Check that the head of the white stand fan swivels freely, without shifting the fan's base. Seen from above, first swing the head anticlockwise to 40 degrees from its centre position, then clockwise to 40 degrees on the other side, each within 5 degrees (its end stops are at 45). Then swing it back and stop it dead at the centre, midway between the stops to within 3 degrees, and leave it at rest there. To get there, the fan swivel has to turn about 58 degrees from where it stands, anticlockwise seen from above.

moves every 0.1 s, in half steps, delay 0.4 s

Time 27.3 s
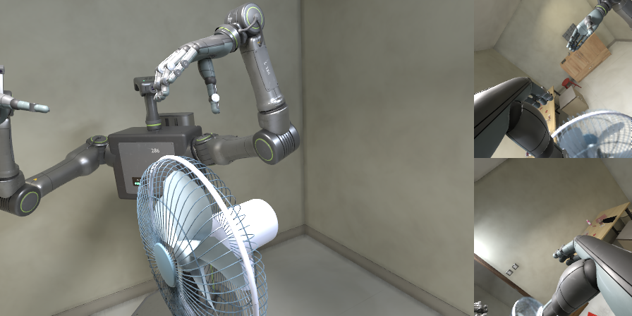C515 R375508431593516468469496405114t518487647i525624648m505625649r485625645l467623622e313581497 L473509430485592465580532550114t517511647i525377649m504377649r485377645l466378623e524544477

done
